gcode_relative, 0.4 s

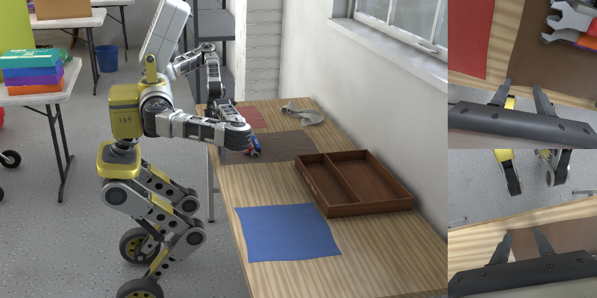R 291 -103 26, 0 0 -100, 0 100 0, 46. L 293 98 26, 0 0 -100, 0 -100 0, 46. Base. Camera 51 -1626 866, 14 87 -47, 99 -16 0

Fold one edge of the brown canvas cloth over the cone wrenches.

T1 G91 G1 X-0.3 Y0.0 Z-11.5
T2 G91 G1 X-0.1 Y0.9 Z-11.2
